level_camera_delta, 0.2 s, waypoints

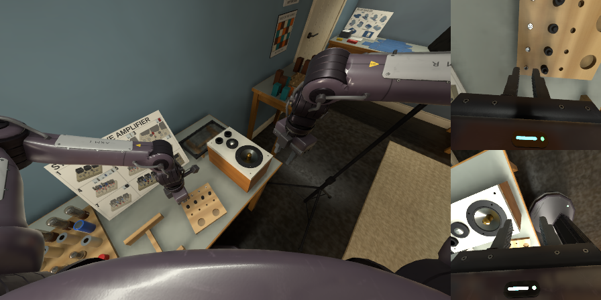R 198 416 301, 1 100 0, 51 -1 -86, 46. L -181 630 235, -1 100 0, 56 0 -83, 21. Base. Head 0 52. Camera 1508, 0 79 61, 100 0 0

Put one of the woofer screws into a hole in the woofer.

R500500500500500500500 L500518500500500499500 B500500500 E499500
